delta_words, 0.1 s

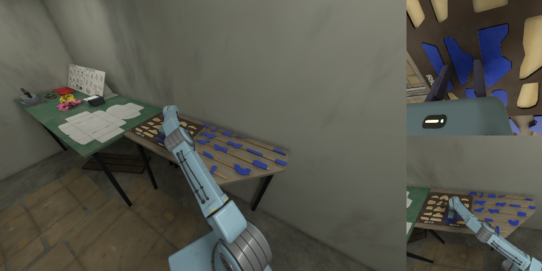R -252 582 775, -29 94 19, 52 -1 86, 44. Head -26 38. Camera 620, 0 62 79, 100 0 0

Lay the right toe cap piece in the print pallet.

R right 10 up 16 near 2 close 15
